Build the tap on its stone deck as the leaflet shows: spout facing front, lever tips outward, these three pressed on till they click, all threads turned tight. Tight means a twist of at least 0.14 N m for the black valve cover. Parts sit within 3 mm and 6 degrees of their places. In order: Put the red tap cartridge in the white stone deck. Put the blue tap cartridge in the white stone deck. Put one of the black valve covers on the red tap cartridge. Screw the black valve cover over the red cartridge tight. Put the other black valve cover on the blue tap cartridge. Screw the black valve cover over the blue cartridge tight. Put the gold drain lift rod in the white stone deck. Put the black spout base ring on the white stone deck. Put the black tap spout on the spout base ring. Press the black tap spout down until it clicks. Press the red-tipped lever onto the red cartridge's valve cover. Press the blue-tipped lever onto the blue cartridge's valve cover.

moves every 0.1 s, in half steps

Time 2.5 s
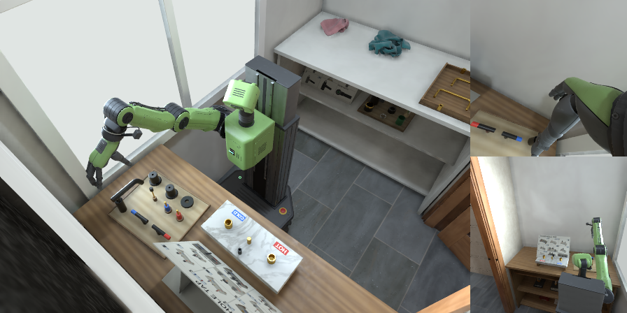C552 R394708394500600500430500428096t515488623i521606624m504606625r487607622e437709459

hold
R500498500
R500492500e500492500
R500482500e499482498
R500472500e500472500
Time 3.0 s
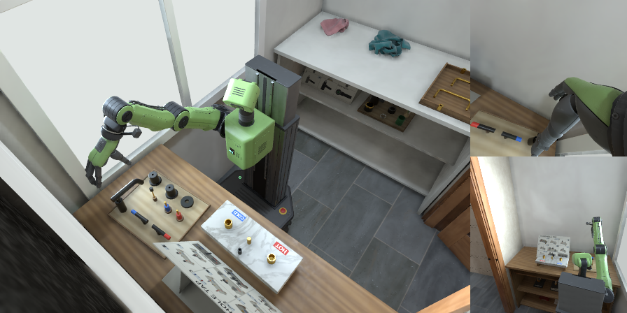C552 R394706394500600500430500428096t515488623i521606624m504606625r487607622e437707459

R500464500e500464500
R500458500e503458501
R500452500e504452505
R501444497e507448506
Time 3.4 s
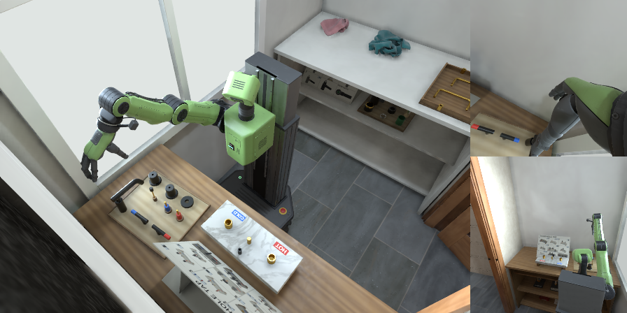C552 R394697394500600500430500428096t515488623i521606624m504606625r487607622e437697459

R501446497e504450505
R499450498e501454502
R498456496e500458500
R498456496e500458500
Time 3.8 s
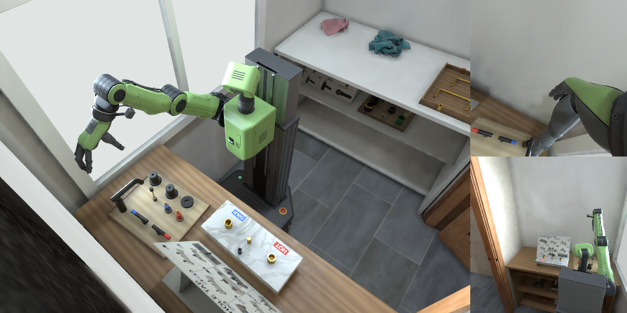C552 R394686394499600499430499429096t515488623i521606624m504606625r487607622e438687459

R499452498e501456502
R499452498e501456502
R499452498e501456502
R499454498e500456500
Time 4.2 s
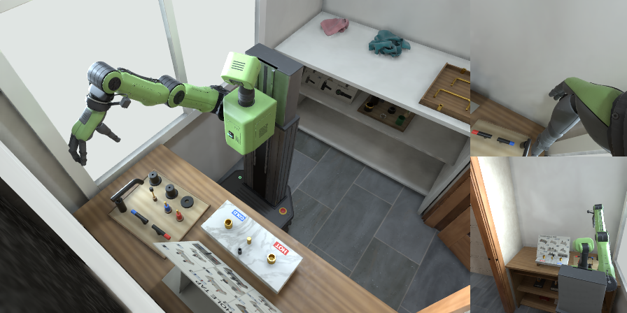C552 R394676394499600499430499429096t515488623i521606624m504606625r487607622e438677459

R499454498e500456500
R499454498e500456500
R499454498e500456500
R498454496e500456500
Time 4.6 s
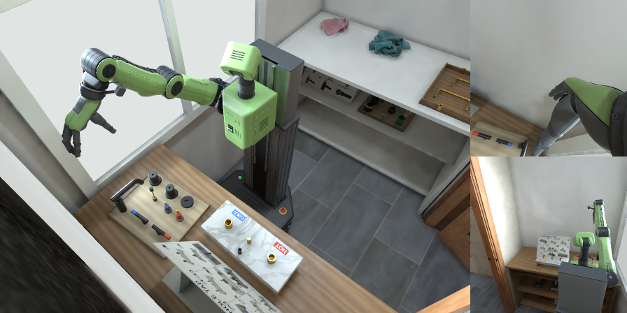C552 R394666394499600499430499428096t515488623i521606624m504606625r487607622e438667459

R498452496e501456502
R499454498e500456500
R499454498e500456500
R499454498e500456500
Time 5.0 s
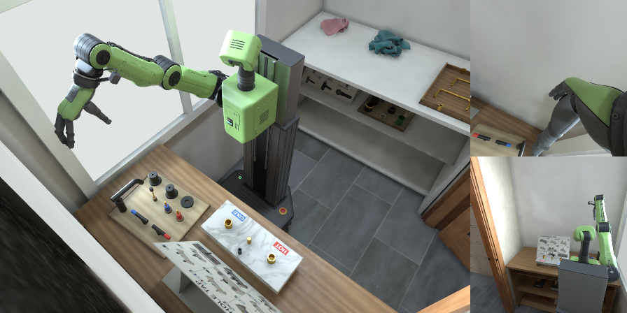C552 R394657394499600499430499428096t515488623i521606624m504606625r487607622e437657459

R499454498e501456502
R499452498e501456502
R499452498e501456502
R499456498e500458500
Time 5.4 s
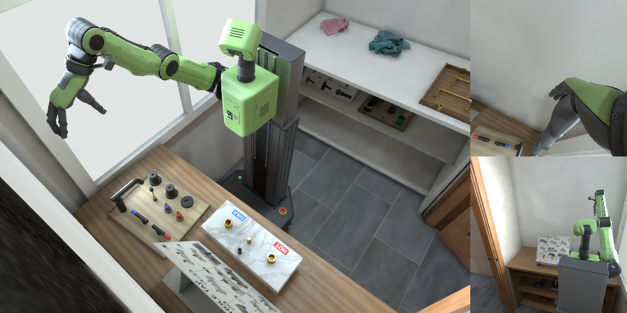C552 R394646394499600499430499428096t515488623i521606624m504606625r487607622e437647459

R499462498e497462497
R499472498e495472494
R499482498e497482497
R500492500
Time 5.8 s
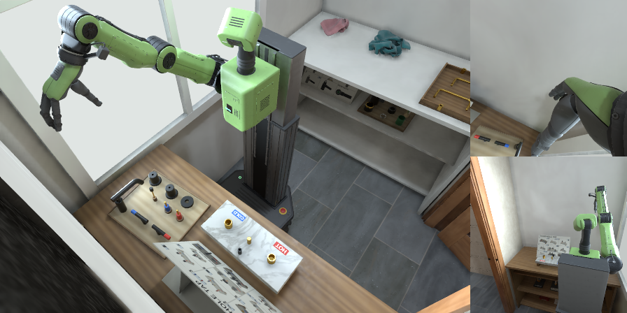C552 R394639394500600500430500428096t515488623i521606624m504606625r487607622e437640459

hold
hold
hold
hold
R500496500
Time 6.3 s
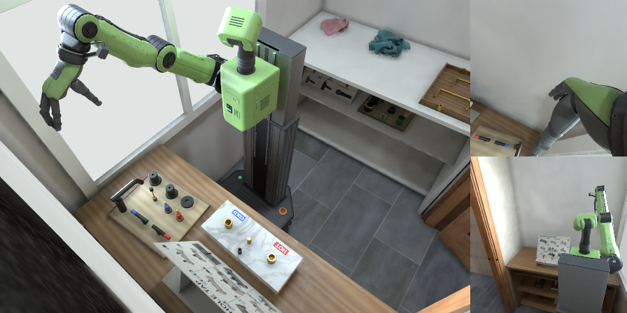C552 R394639394500600500430500428096t515488623i521606624m504606625r487607622e437640459

R500490500e500490500
R501480502e497482499
R500472500e499474498
R500466500e500466500
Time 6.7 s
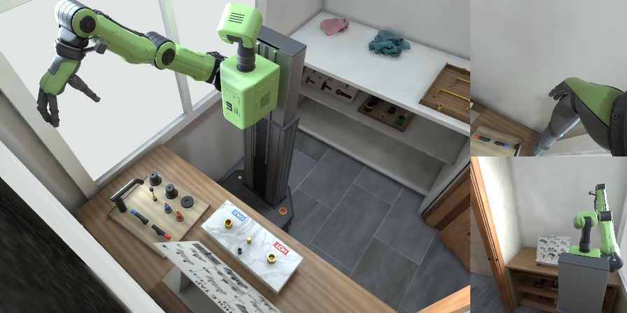C552 R394635394500600500430500428096t515488623i521606624m504606625r487607622e437636459

R500458500e503458503
R500450500e504450505
R502444499e505448506
R501446497e503452503
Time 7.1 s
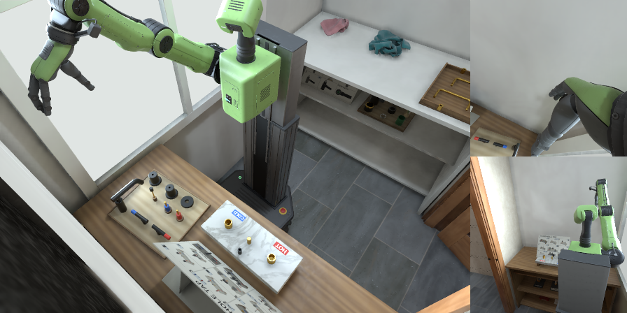C552 R394626394500600500430499428096t515488623i521606624m504606625r487607622e437626459

R499450498e501454502
R498456496e500456500
R498456496e500458500
R499452498e500456500
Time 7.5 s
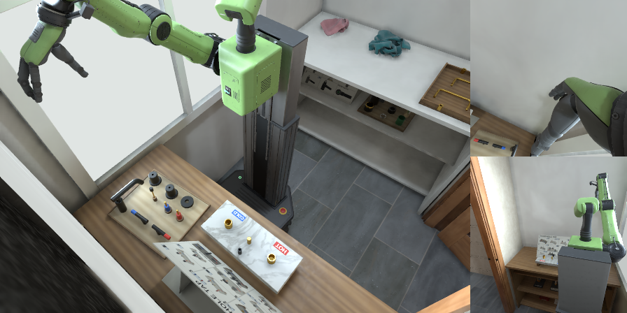C552 R394615394499600499430499429096t515488623i521606624m504606625r487607622e438616459

R499452498e501456502
R499452498e501456502
R499454498e501456502
R499454498e501456502
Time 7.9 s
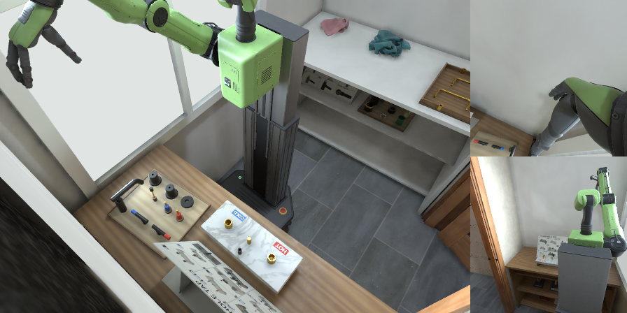C552 R394605394499600499430499429096t515488623i521606624m504606625r487607622e438606459

R499452498e500456500
R499452498e500456500
R499454498e500456500
R499454498e501456502
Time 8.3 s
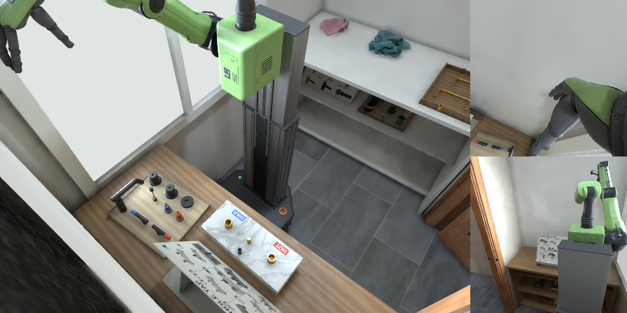C552 R394595394499600499430499428096t515488623i521606624m504606625r487607622e438596459

R499454498e500456500
R499454498e500456500
R499454498e500456500
R499454498e500456500
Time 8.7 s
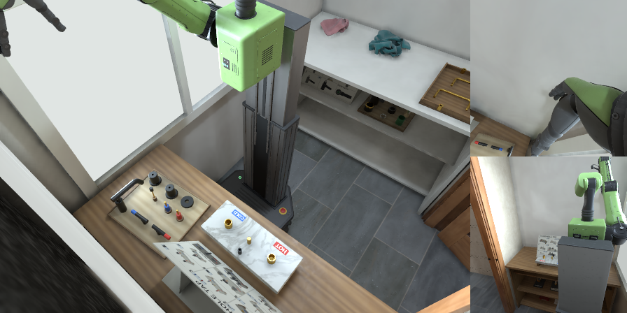C552 R394586394499600499430499428096t515488623i521606624m504606625r487607622e437586459

R499452498e501456502
R499452498e501456502
R499456498e500458500
R499464498e497462497
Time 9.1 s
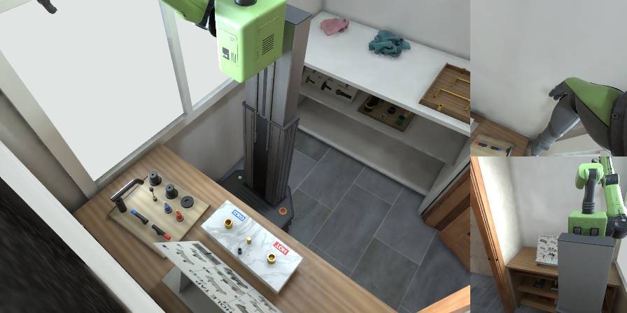C552 R394575394499600499430499428096t515488623i521606624m504606625r487607622e437576459

R499472498e495472494
R499480498e497482497
hold
hold
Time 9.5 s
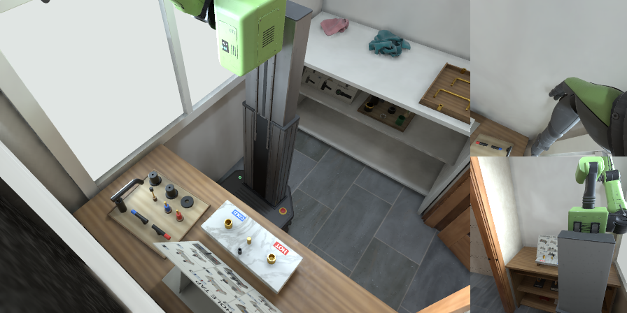C552 R394571394500600500430500428096t515488623i521606624m504606625r487607622e437571459

hold
E490506
E465522
E433543
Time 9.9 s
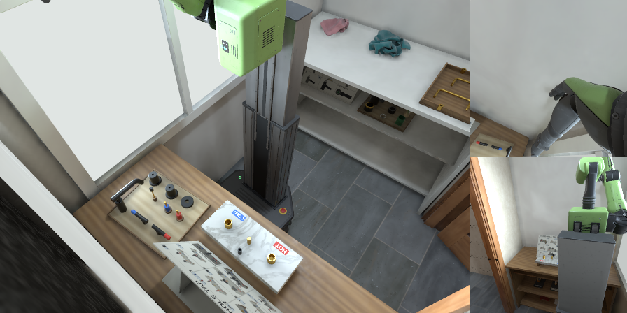C552 R394571394500600500430500428096t515488623i521606624m504606625r487607622e437572459

E403562
E387573
E388572
E408559
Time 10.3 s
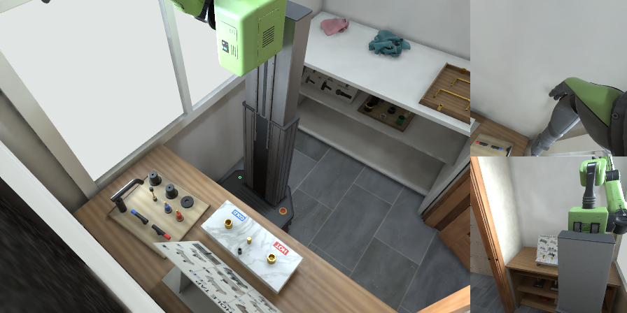C552 R394571394500600500430500428096t515488623i521606624m504606625r487607622e437572459

E441538
hold
hold
hold
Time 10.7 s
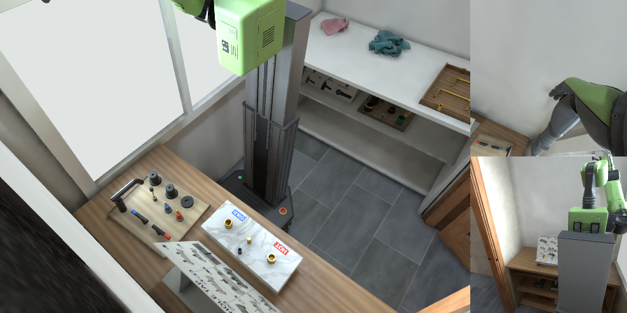C552 R394571394500600500430500428096t515488623i521606624m504606625r487607622e437572459

hold
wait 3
Ri499500500m500495500r500499500
Ri497500500m500471496r500482501
Ri495500500m501447477r501452490
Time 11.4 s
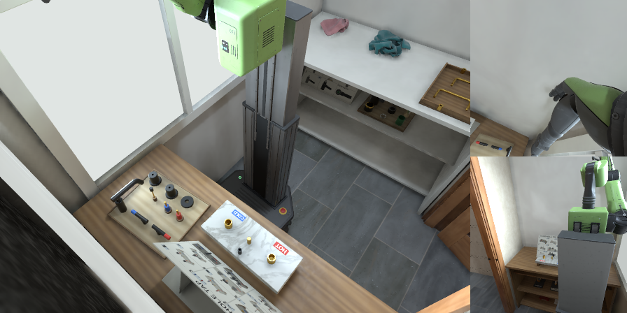C552 R394571394500600500430500428096t515488623i520606624m504595625r487601622e437572459

Rm502449460r502439461
Ri497500500m502471457r502459450
Rm501491473r502485463
Rm500499490r501498482
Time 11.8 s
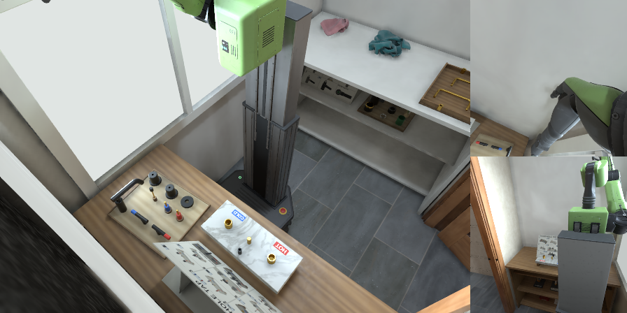C552 R394571394500600500430500428072t515488623i515605624m506544578r490541574e437572459

Rm500500497r500500493
Rt500503501i500493502r500500496
R496512494502498501500t500511501i500484501
R488530488504494500500t500511501i500485501
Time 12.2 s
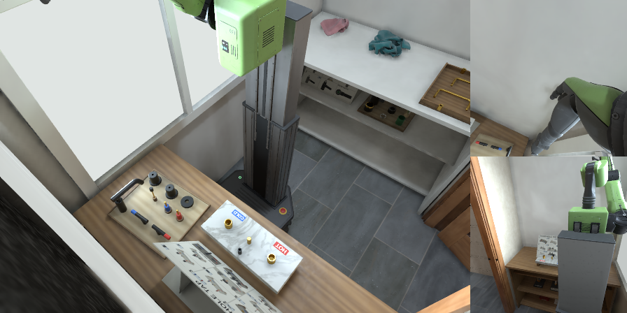C552 R394571394500600500431500428063t515492624i515596626m506544575r490540567e437572458

R481556480507490499500t500512500i500490499
R474582472508486497500t500511500i500489500
R470602470508486497500t500512500i500488500
R472612475508486497500t500512500i500487500
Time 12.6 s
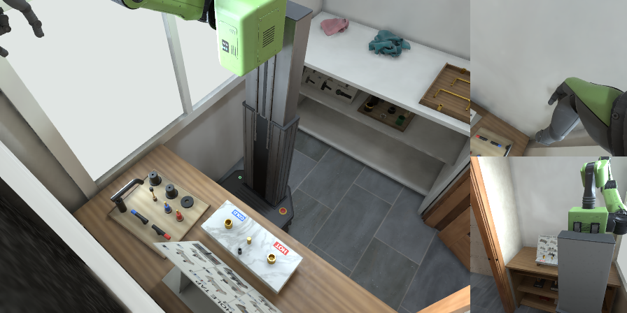C552 R389588388501600506438505422040t515508624i515580625m506544575r490540566e428589450

R479614483506488496500t500511500i500488500
R486614491504490497500t500510500i500495500
R491614500502492496500t500509500i500495500
R494616504500496496500i500499500
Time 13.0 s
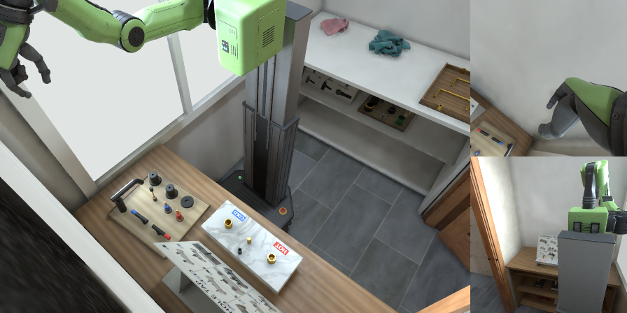C552 R385613386503600509445509417022t515521625i515570625m506544574r490540566e422616444

R496618509498498495500t500503499i500492499m500500499r500500499
R500618513498502495500t500501500i500498500m500499500
R506616520496504494500t500505499i500495499
R509614527495506496500t501515497i502488497m500500497r500500498
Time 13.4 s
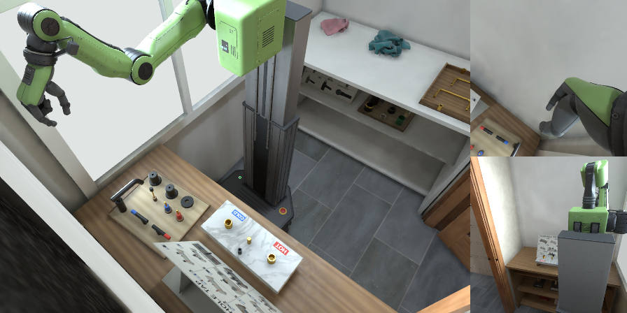C552 R385640389507600507444510417015t515525624i515565625m506543574r490540566e422644445

R511612532494510495500t500501500i500499500m500501500r500500501
R514612536492512494500t499497501i499505501r500500501
R518612540492514494500t499494502m500500502
R521610544490518493500
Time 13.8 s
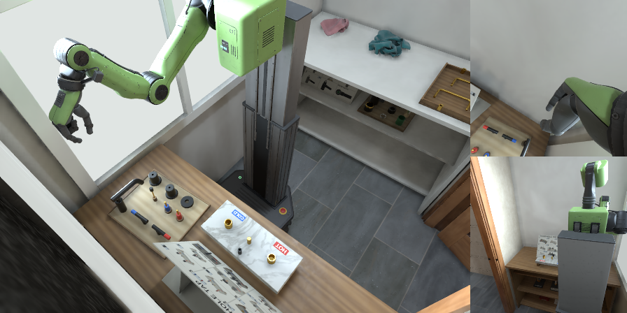C552 R389665397511599500438507422013t515527624i515565625m506544574r490540566e428670452

R523606549489520495500
R526604552489522495500
R526604552487524494500
R527602555487524494500
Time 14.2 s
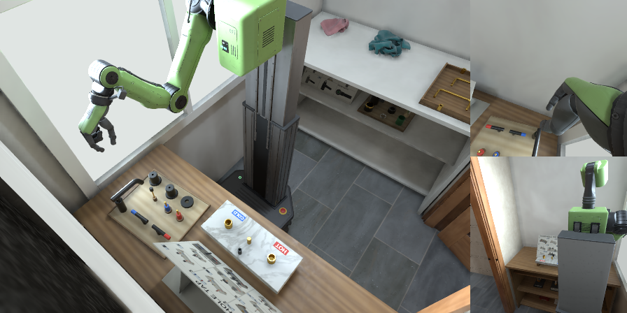C552 R394688407514598488426503433014t515527625i515566625m506544575r490540566e439692467

R528602558489524495500
R528602558489524495500
R528602558491522496500
R529602559493518497500
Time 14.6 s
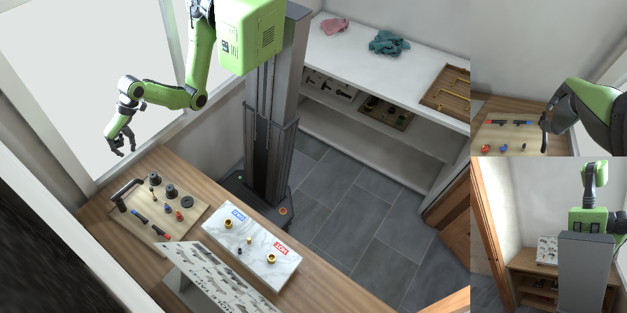C552 R400711420515596477415501447014t515527625i515566625m506544575r490540566e455708487

R531602560496514498500
R533602560499512497500
R535600561501508498500
R537598562504504500500
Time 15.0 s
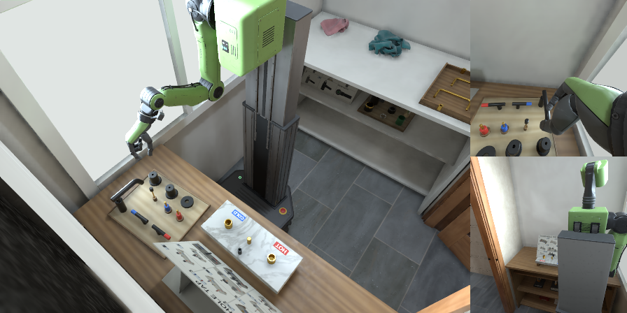C552 R407731431514595474411501455014t515527625i515566625m506544575r490540566e470713507

R538592560506500501500
R536582555507498499500
R528562543
R519540529504498500500
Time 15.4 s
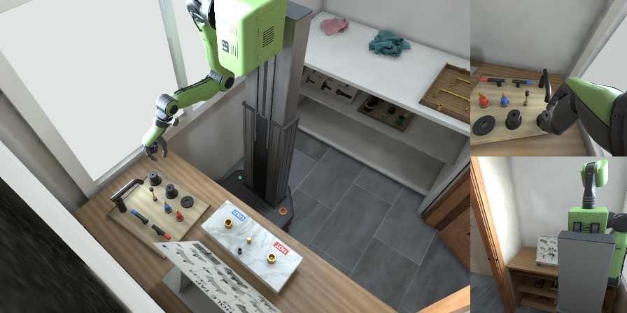C552 R415751445514597478411503455014t515527625i515566625m506544575r490540566e480712521

R510520516
hold
hold
hold
R500500500
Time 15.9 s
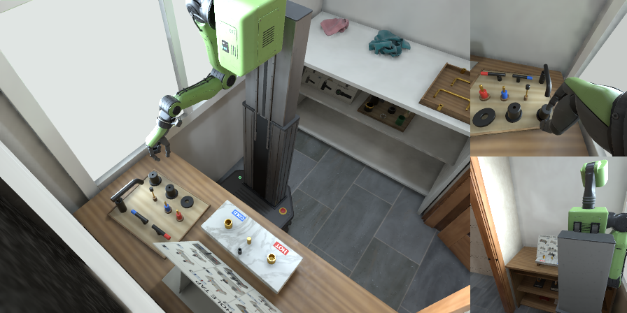C552 R417753447514597480411504455014t515527625i515566625m506544575r490540566e481712523

hold
B500500504
B500500512
B500500522
B500500531
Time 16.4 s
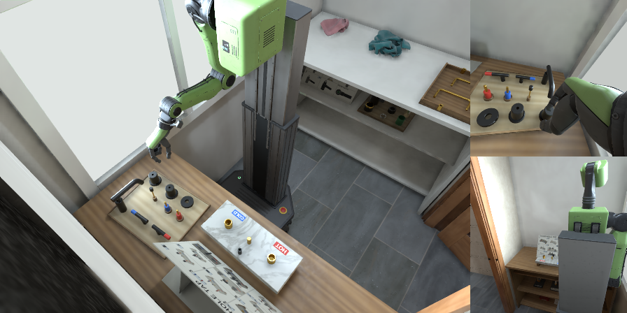C552 R418754444515597480413504452014t515527625i515566625m506544575r490540566e480712522

B500500539
R501500498 B500500547
B500500554
B500500561
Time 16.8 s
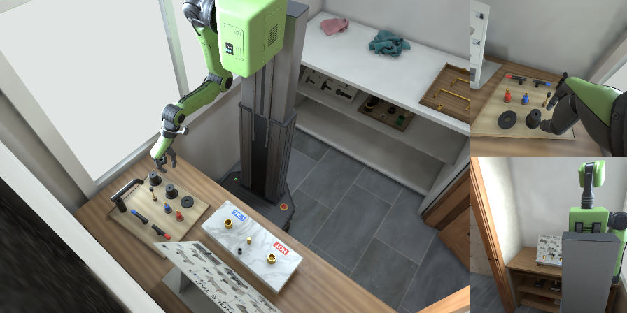C552 R425754433517597482419504442014t515527625i515566625m506544575r490540566e477712517

B500500566
R501500498 B500500571
B500500574
B500500577
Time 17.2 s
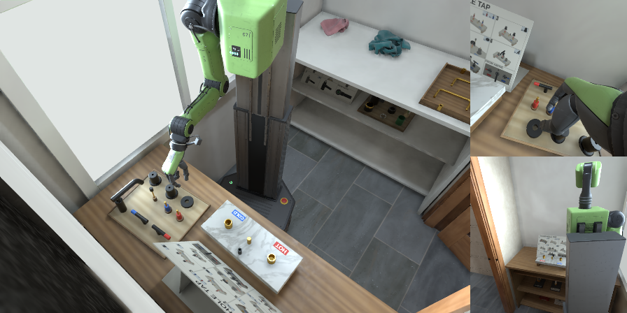C552 R443754414521597487435504424014t515527625i515566625m506544575r490540566e473712508

B500500579
B500500580
B500500580
B500500579
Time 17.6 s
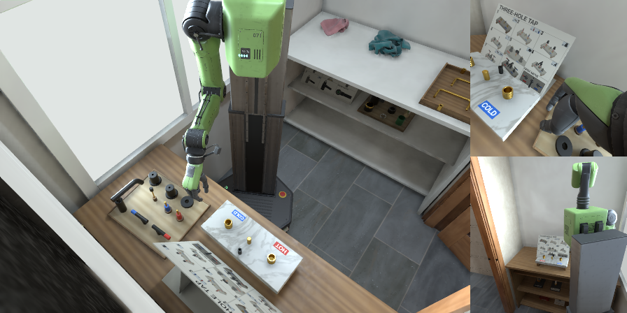C552 R465754399524597492455504411014t515527625i515566625m506544575r490540566e471712498

B500500576
B500500573
B500500568
B500500562
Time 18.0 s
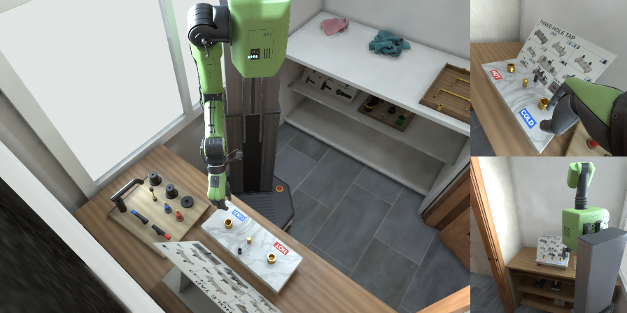C552 R488754391525597498477504403014t515527625i515566625m506544575r490540566e472712489

B500500556
B500500549
B500500541
B500500533
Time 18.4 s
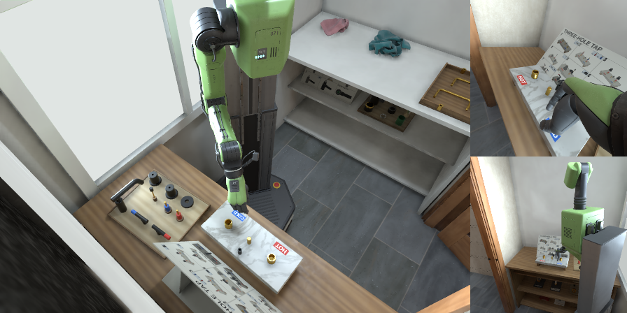C552 R504754388525597502492504400014t515527625i515566625m506544575r490540566e474712482

B500500525
R498498500 B500500515
B500500506
hold
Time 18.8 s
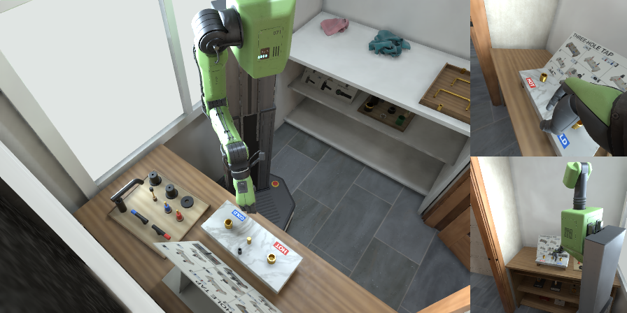C552 R510753387525597503497504400014t515527625i515566625m506544575r490540566e474712480

hold
R490500501498500502500
R476502503496500504500
R454504506494498508500
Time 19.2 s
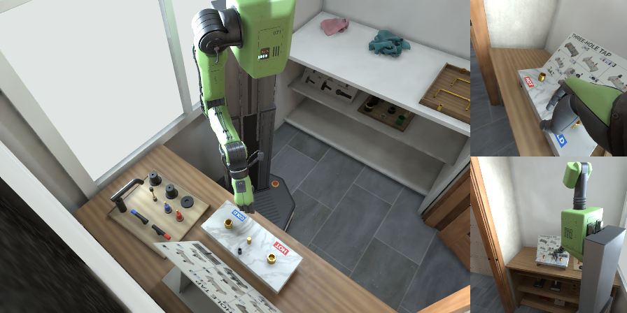C552 R507754388523597502497502400014t515527625i515566625m506544575r490540566e472712481

R432506508493498514500
R416508510493496516500
R406510511491494520500
R404510509491492520500
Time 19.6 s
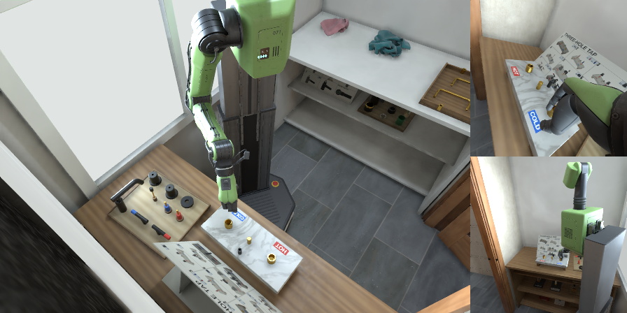C552 R489755390511599496500496400014t515527625i515566625m506544575r490540566e455708484

R404512509493490520500
R404514509495490522500
R404516509497488522500
R404516507499488522500
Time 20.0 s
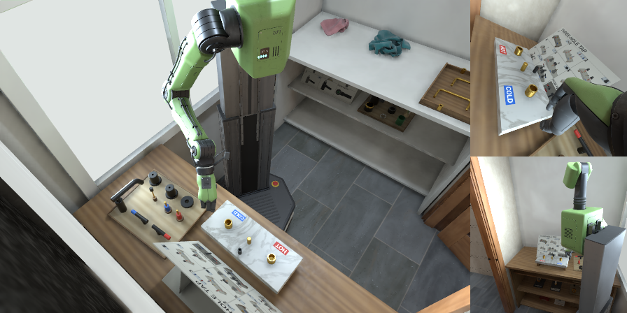C552 R471758392497600493508493401014t515527625i515566625m506544575r490540566e434699484

R404518507501488520500
R404520507503490518500
R406520507503492518500
R416518504505494516500
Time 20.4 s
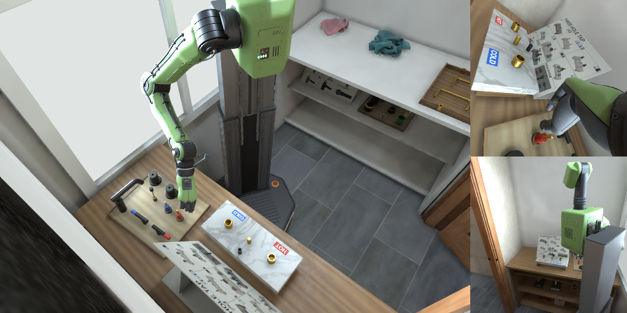C552 R446763394482598493518496402014t515527625i515566625m506544575r490540566e418687481

R428516504505498514500
R448512503502498508500
R468508502502500504500
R486502501
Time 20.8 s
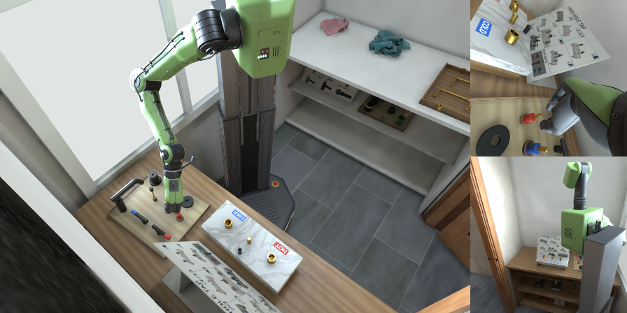C552 R434766395475597495520500402014t515527625i515566625m506544575r490540566e413681478

R498500500500500502500
hold
hold
R504508496500502500500
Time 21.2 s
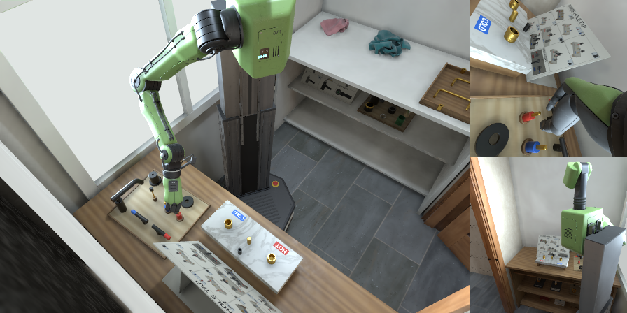C552 R433766395474597495520500402014t515527625i515566625m506544575r490540566e413681478

R506518494
R506532494500502500500
R508540494
R506536496
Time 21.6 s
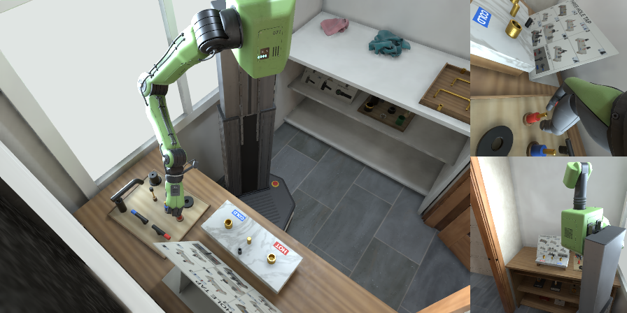C552 R434772394474597496518500402014t515527625i515566625m506544575r490540566e419688479

R502526498
R500512500
hold
hold
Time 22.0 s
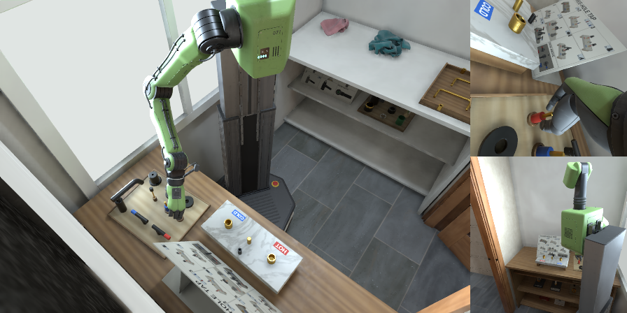C552 R435776393475597496518500402014t515527625i515566625m506544575r490540566e422691479

Rt500507500i500496501
hold
Rt500506500i500495500
Rt500506500i501492500
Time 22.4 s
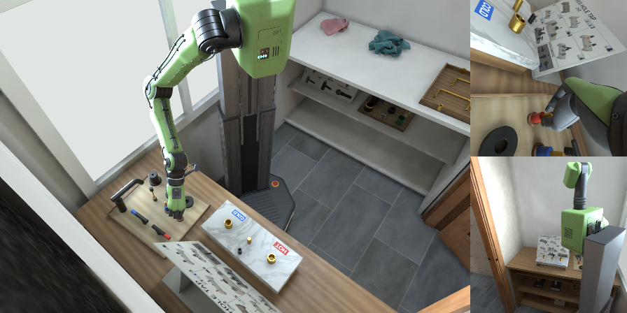C552 R435776393475597496518500402004t515533625i515561626m506544574r490540566e422690479

Rt500505500
Rt500506500i501493500
Ri500494499
Rt501506498i501491497m500500499r500500499
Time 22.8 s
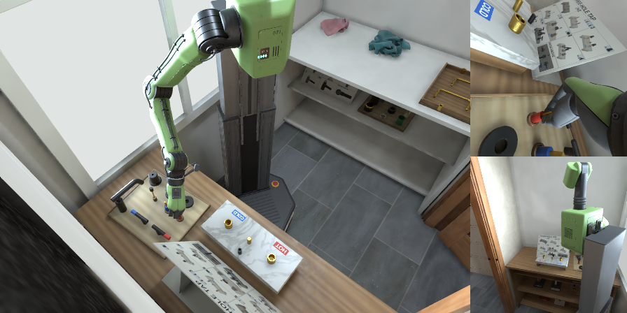C552 R435775393475597495518500402000t515537625i516556627m506544574r490540566e422690479

Rt501512495i502487495m500500497r500500497
Rt502517493i503484493
R502494500m500500497r500500497
R502482500t502517494i503483494m500500497r500500497
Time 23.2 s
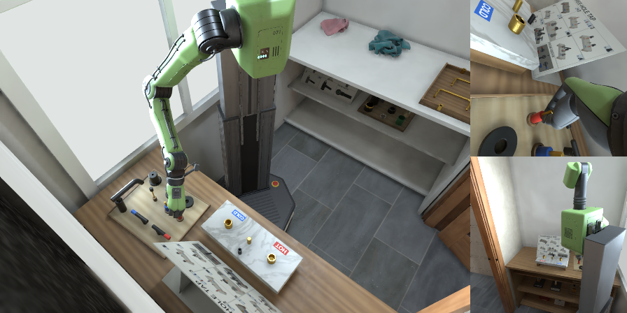C552 R435775393475597496518500402000t515538624i516554626m506544571r490540562e421690479

R502470500500500502500t502514495i503486495m500500497r500500497
R504462498500498504500t501509498i501491497m500500497r500500497
R512448495500492508500t502508498m500500497r500501497
R520432491501486514500t502509497m500500497
